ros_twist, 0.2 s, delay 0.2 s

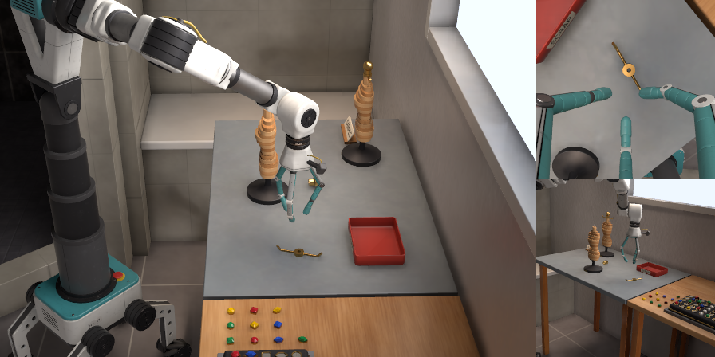R 209 -716 119, 0 1 -100, -84 55 1, 42, tips 0 -27 200, 23 14 199, -23 14 199. Base. Camera -1046 -1783 1285, 62 57 -54, 68 -73 0

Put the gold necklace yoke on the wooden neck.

twist: {linear: {x: -0.004, y: -0.014, z: -0.070}, angular: {x: 0.00, y: -0.02, z: 0.01}}
gripper: {position: 0.042}
thumb: {thumb_x: 0.000, thumb_y: 0.000, thumb_z: 0.000}
index: {index_x: 0.000, index_y: 0.000, index_z: 0.000}
middle: {middle_x: 0.000, middle_y: 0.000, middle_z: 0.000}
cmd_vel: {linear: {x: 0.000, y: 0.000}, angular: {z: 0.00}}
